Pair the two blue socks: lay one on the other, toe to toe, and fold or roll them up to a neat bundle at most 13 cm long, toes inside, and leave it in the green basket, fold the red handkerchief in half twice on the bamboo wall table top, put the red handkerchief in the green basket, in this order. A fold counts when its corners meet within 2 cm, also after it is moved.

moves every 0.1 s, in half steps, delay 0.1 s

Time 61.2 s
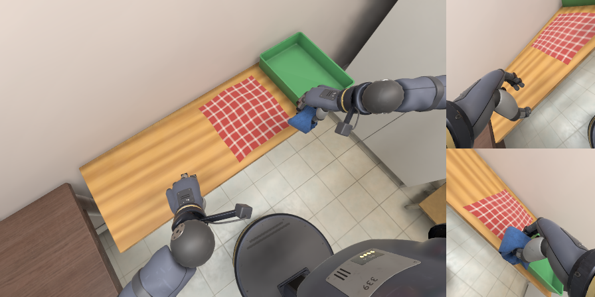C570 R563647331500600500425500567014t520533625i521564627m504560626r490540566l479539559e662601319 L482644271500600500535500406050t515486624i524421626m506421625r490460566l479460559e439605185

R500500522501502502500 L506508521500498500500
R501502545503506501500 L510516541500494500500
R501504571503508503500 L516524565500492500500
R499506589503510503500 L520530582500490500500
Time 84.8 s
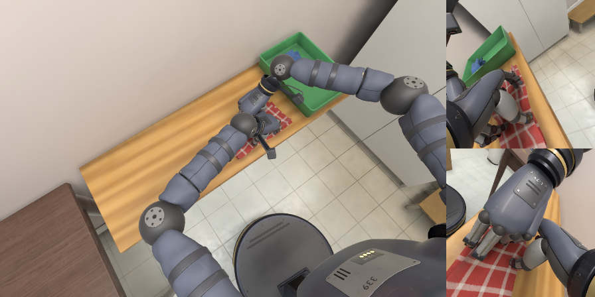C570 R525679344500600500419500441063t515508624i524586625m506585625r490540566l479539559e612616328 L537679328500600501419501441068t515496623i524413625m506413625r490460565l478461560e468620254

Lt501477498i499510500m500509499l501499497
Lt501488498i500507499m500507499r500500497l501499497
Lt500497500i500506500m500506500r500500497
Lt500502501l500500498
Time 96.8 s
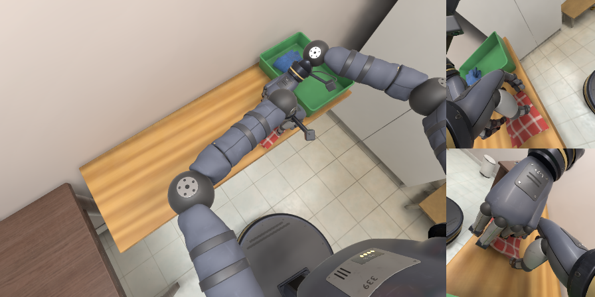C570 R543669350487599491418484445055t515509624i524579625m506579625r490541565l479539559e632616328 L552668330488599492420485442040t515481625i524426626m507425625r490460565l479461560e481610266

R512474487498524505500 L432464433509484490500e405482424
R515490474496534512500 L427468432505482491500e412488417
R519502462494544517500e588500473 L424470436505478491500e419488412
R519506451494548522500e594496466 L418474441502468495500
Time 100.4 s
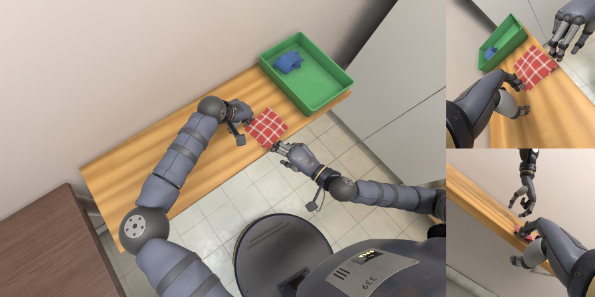C570 R548682311457579544444439556050t515514625i524579626m506579625r490541566l479539560e663666268 L513670335494600500419495441040t515481625i524426626m507425625r490460566l479461560e462613251

L501528513
L501530508
L503530507
L502524506
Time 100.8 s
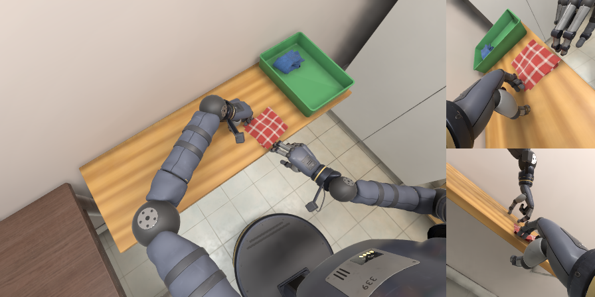C570 R548682311457579544444439556050t515514625i524579626m506579625r490541566l479539560e663666268 L513676338493600501418495442040t515481625i524426626m507425625r490460566l479461560e466617254

L501514502
hold
L497506499i500498500
Li500497500
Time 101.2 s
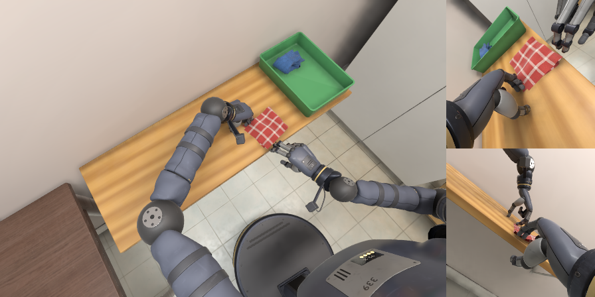C570 R548682311457579544444438556050t515514625i524579626m506579625r490541566l479539560e663666268 L514679339494600501418496442040t515481625i524427625m507425625r490460566l479461560e467618254

hold
hold
R496502506 Li500497501
R491504510
R490504513e491500515 Li501497501
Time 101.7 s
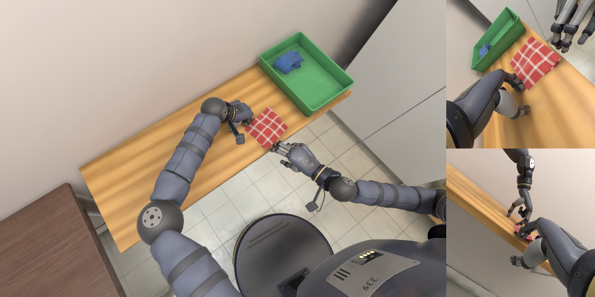C570 R548682312457579544444439556050t515514625i524579626m506579625r490541566l479539560e663666268 L514679339494600501418496442040t515481625i523427625m507425625r490460566l479461560e467618254

R490502513 Li501496501
R490502513
R489502511
hold
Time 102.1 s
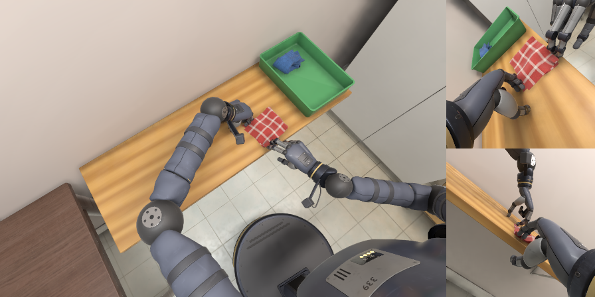C570 R546682314457579544444439556050t515514625i524579626m506579625r490541566l479539560e661666270 L514679339494600501418496442040t515481625i524427625m507425625r490460566l479461560e467618254

R497500503 Li500495500
hold
R501500502
hold
R496502506
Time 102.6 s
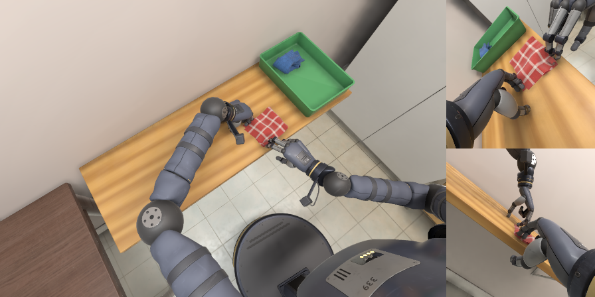C570 R545682315457579544444438556050t515514625i524579626m506579625r490541566l479539560e660667271 L514679339494600501418496442041t515481625i524425625m507425625r490460566l479461560e467618254

R491502510
R493506509
R496512506
Li500497501
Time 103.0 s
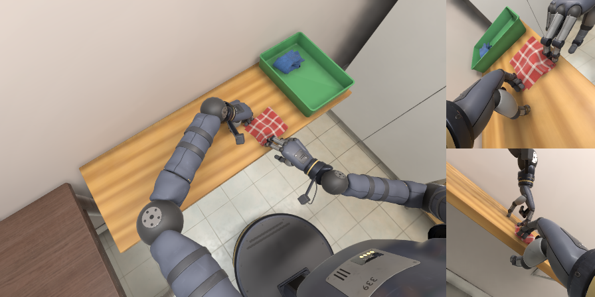C570 R544683317457579544444439556050t515514625i524579626m506579625r490541566l479539560e658667272 L514679339494600501418496442041t515481625i524425625m507425625r490460566l479461560e467618254

R499504503
hold
hold
L500490500493500503500
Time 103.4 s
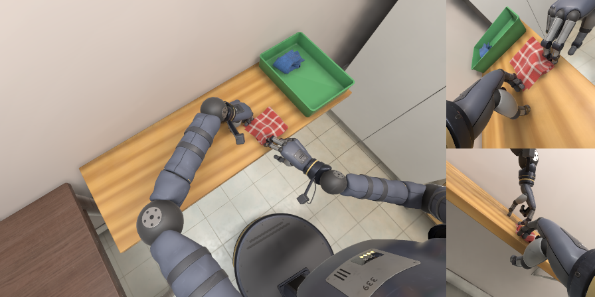C570 R543684317457579544444439556050t515514625i524579626m506579625r490541566l479539560e658667272 L514679339494600501418496442041t515481625i524426625m507425625r490460566l479461560e467618254

L502476499489500505500
L512474493491500504500i501500500
L521482478493500503500i500502500
L524490469i500503500
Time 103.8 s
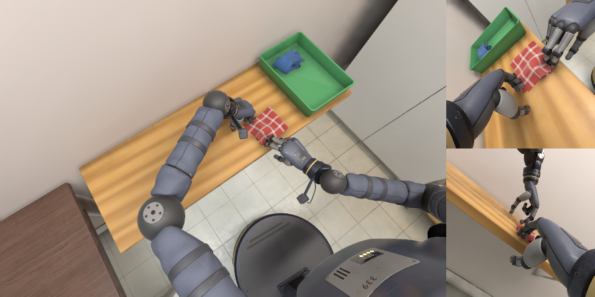C570 R543684317457579544444439556050t515514625i524579626m506579625r490541566l479539560e658667272 L516675337491600495418490443042t515481625i524423626m507425625r490460566l479461560e468615256

L526498468e484490487
L520508475499500498500
L513512484
L508518493
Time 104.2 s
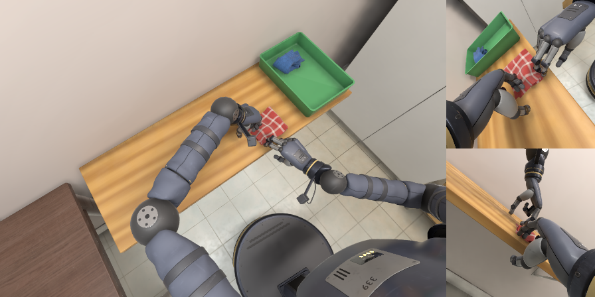C570 R543684317457579544444439556050t515514625i524579626m506579625r490541566l479539560e658668272 L520675331491599494419489443041t515481625i524426626m507425625r490460566l479461560e466614254

L502520499
L500514500
hold
hold
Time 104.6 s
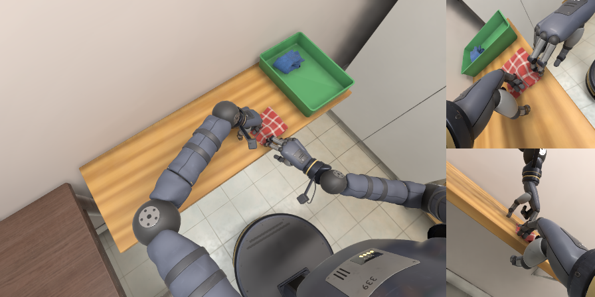C570 R543684317457579544444439556050t515514625i524579626m506579625r490541566l479539560e658667272 L521678331492599494419490443040t515481625i524426626m507426625r490460566l479461560e466616254

hold
L497500503i500500499
L495500509m499500500
L494502511
L494500511
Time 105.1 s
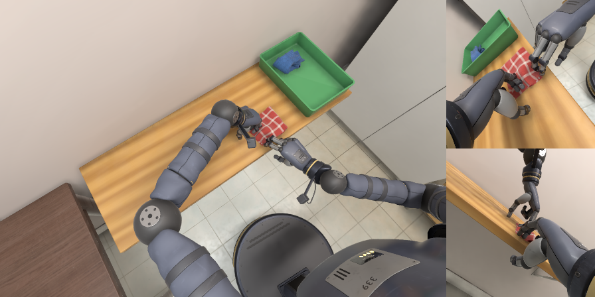C570 R543684317457579544444439556050t515514625i524579626m506579625r490541566l479539560e658667272 L520678332492599494418490443040t515481625i524426625m506426625r490460566l479461560e466616254

L493500509
L493500509
L496500506
Lm501500500
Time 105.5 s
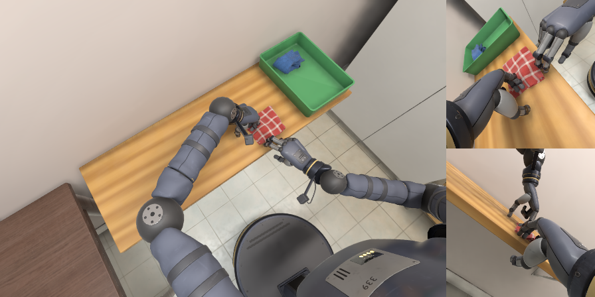C570 R543684317457579544444439556050t515514625i524579626m506579625r490541566l479539560e658667272 L519678334492599494419489443040t515481625i524426625m506426625r490460566l479461560e468616255

hold
hold
R501480497497502497500
R498462496493506492500
R493462503487508488500
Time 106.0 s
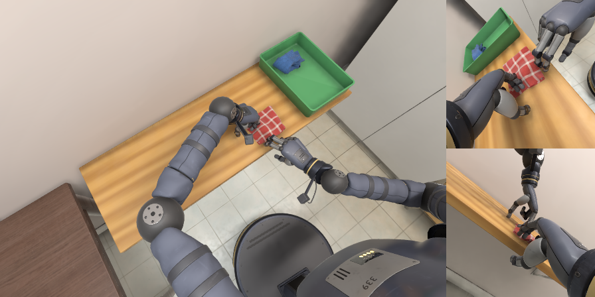C570 R544681317459580543444440558050t515514625i524579626m506579625r490541566l479539560e658667273 L519678334492599494419489443040t515481625i524426625m507426625r490460566l479461560e468616255

R485470510483506485500
R483484516483506485500
R483498516486504486500
R489512509493502492500 L500500500
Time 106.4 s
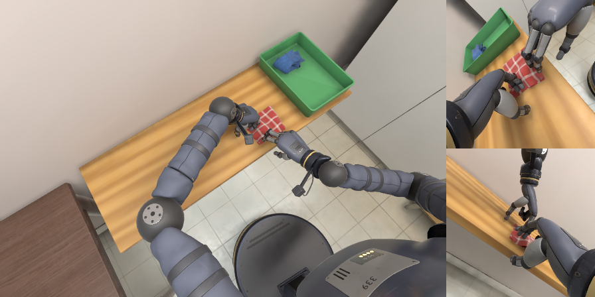C570 R541677319470589535442454567050t515514625i524579626m506579625r490541566l479539560e649668281 L519678334492599494419489443040t515481625i524426625m507426625r490460566l479461560e468616255

R497522503e498498501 Lm499500500
R500526500e509498494
R502524499
R502516499
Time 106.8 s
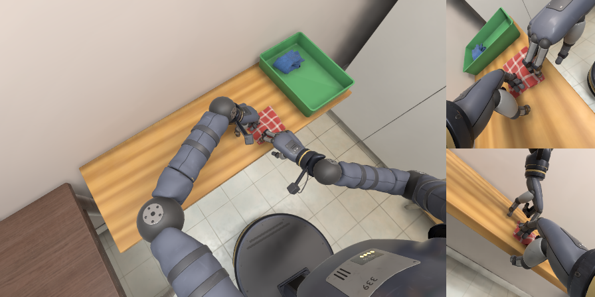C570 R540681320472590533441456568050t515514625i524579626m506579625r490541566l479539560e647668282 L519678334492599494419489443040t515481625i524426625m506426625r490460566l479461560e468616255

hold
R500502500 Lm501500500
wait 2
Lm500499500
R500502500
R500506500
R498508501
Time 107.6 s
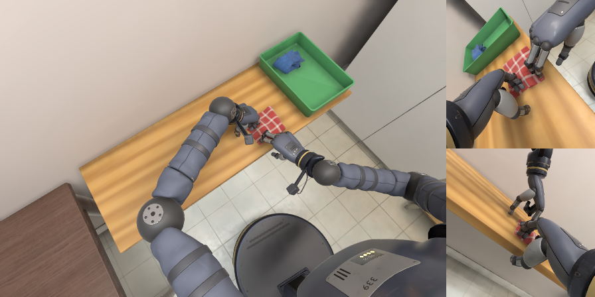C570 R540683320471590533441456568051t515514625i524580626m506580625r490541566l479539560e648668281 L519678334492599494419490443040t515481625i524426625m507426625r490460566l479461560e468616255

Ri500499500m500499501
hold
R500506500m500498501
Ri501498499
Rm500498500 L498500505
L494500511
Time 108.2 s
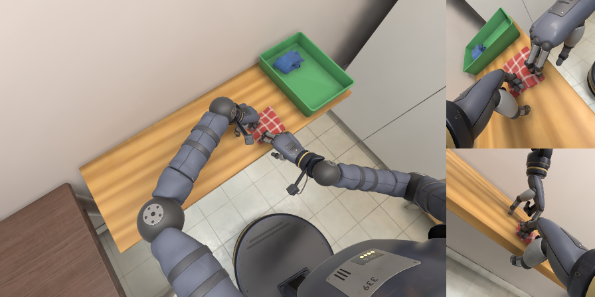C570 R540683320471589534441455568051t515514625i524580625m506580626r490541566l479539560e648669281 L519678334492599494419489443041t515481625i524426625m507425625r490460566l479461560e468616255

L491502515
L491502515
Ri499499501 L492502512
Lm500501500
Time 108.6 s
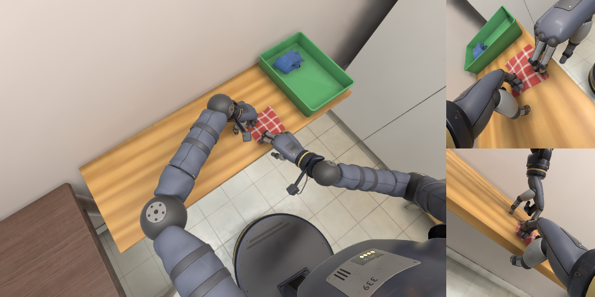C570 R540683320471589534441455568051t515514625i524579625m506580625r490541566l479539560e648669281 L517678337492599494419490443040t515481625i524426625m507425625r490460566l479461560e469617257

hold
Li500499501
hold
Rm500497500 Lm499500501
R500502500t500504500i500495500m500494500 L498498501t500494499i500504500m500504500
R506484498497496497500t500503500i500496500m500495500 L497482499505500496500i500503500m500502500l500500499
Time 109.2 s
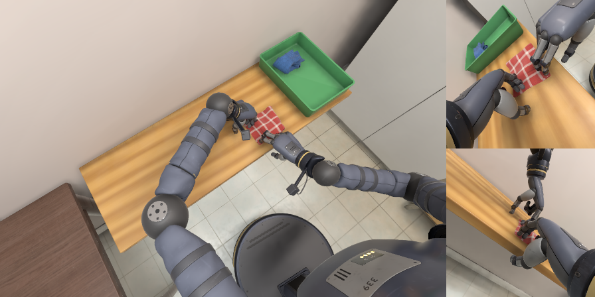C570 R540683320471589534441455568051t515514625i524580626m506580626r490541566l479539560e648669281 L517678337492599494418490443040t515481625i524426626m506426625r490460566l479461560e470617257

R511464495496492495500t500508499i500496499m500496499r500500499l500500499 L493464494507500491500t501485497i499507499m500506498r500500498l500500498
R514448497497492497500t500503500i500497500m500497500r500499500l501500500 L488456481508500488500t500497500i500502500m500502500r499500500l500500499
R514446498497490497500t500504500i500495500m500495500 L487460468506500489500t501491498i499506499m500506499r500500498l501500499e460488465
R513458512494480491500t500503500r500500501 L482470451504500494500t499506501i500499500m500500501r500500501l501500501e453486454
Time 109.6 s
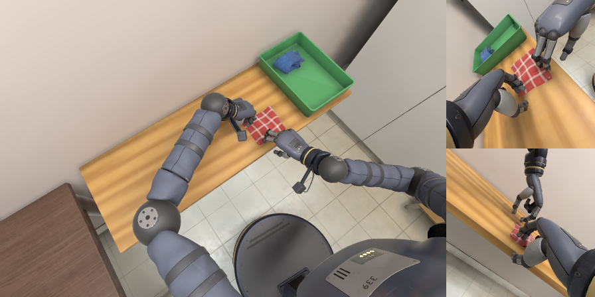C570 R542676319472591531438458566040t515520624i524575625m506575625r490540565l479539559e649666285 L516672336497600498418497443024t516470623i523432625m506431624r490460565l478461559e465616253

R512472523493470488500t500504499m500498499 L478476440e450484445
R511478532492464486500t501515497i499493499m500493498r500501498l500500498 L475480433l500500501
R513476538492462486500t500502500i500498500m500498500r500500499l499500500 L474480431m500499500
R514474540492460486500t500509498i500494499m500494499r500500498l500500498 L479484442
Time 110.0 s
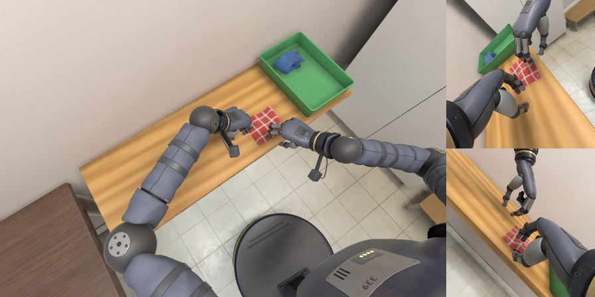C570 R545669323474594521422467553028t515527623i523569625m506569624r490540566l479539559e654654298 L511666323500600501418500443029t515475624i523431625m506431625r490460566l479461560e454613241

R513476538491460484500t499494501i501502500m500502501r500500501l500500501 L486490460
R514476540491462484500m500503501 L494496481
R513478538490462487500
R510480530491468489500t500497501 L500500500
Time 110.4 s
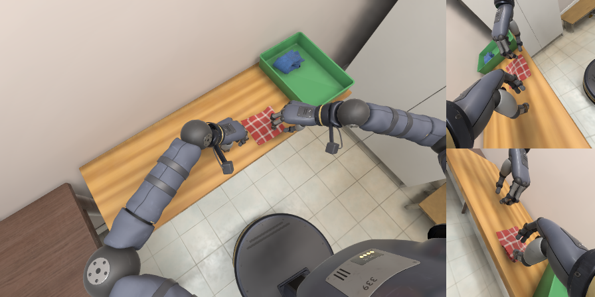C570 R548664331481598509407480529026t515527624i524568625m506568625r490540565l479539559e658638310 L508663314500600501418500443030t515476624i523431625m506431625r490460566l479461560e449611233

R508486520494478491500
R504492509498488496500
R501498502499496498500
hold
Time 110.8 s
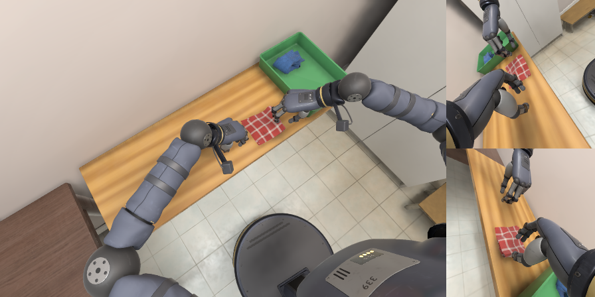C570 R550661336487599502402486513030t515524624i524569625m506569625r490540566l479539560e656633314 L508663314500600500418500443030t515476624i523431625m506431625r490460566l479461560e449611233

hold
R490502513501486497500 L507500501
R476504525501472493500 L515502500
R465506536501462491500 L520504502
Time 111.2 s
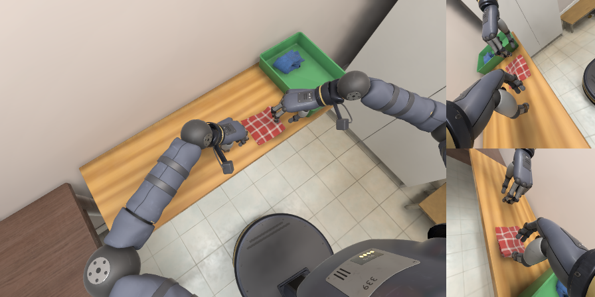C570 R550661337488599502401487508030t515524624i524569625m506569625r490540566l479539560e654633315 L508663314500600500418500443030t515476624i523431625m506431625r490460566l479461560e449611233

R462508539500456489500 L523504504
R462508539502454488500 L523504504
R460506534502456488500 L524506505
R454512519503460490500 L536510514
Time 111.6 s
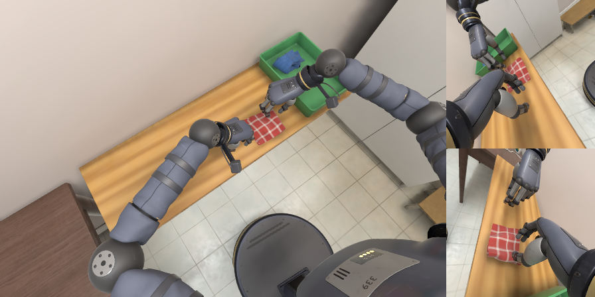C570 R542663345495600499403495477030t515524624i524569625m506569625r490540566l479539560e637632321 L513664315500600500418500443030t515476624i523431625m506431625r490460566l479461560e451612236

R447518507502464495500 L547514524e527504541
R442526489501470497500 L557520535e535502548
R440530475502478499500 L562524542
R448530474502484499500 L556526536
